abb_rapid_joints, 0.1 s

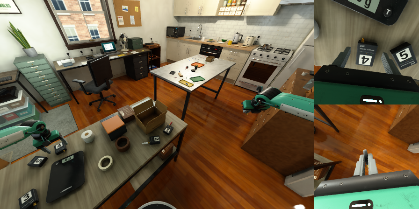R joints 104 73 -117 91 -112 58 38, 644 -596 228, 42 -26 -87, -23 -96 17, 9. L joints 60 79 -87 80 -90 64 -138, 486 654 50, 0 -1 -100, -67 74 -1, 80. Torso joints 659. Base. Head 0 40. Camera 140 0 710, 76 0 -65, 0 -100 0
T_ROB_R: MoveAbsJ [104.5,73.1,-117.1,91.2,-111.6,58.3,37.6], vmax, fine, tool0;
T_ROB_R: g_MoveTo 8.8;
T_ROB_L: MoveAbsJ [60.4,79.4,-86.7,80.0,-90.3,63.7,-137.6], vmax, fine, tool0;
T_ROB_L: g_MoveTo 80.1;
Set_torso [659.1];
Set_base [0.0,0.0,0.0];
Set_head [-0.1,40.0];

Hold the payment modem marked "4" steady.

T_ROB_R: g_MoveTo 6.3;
T_ROB_L: MoveAbsJ [60.4,79.4,-86.7,80.0,-90.4,63.6,-137.5], vmax, fine, tool0;
Set_head [0.1,40.0];
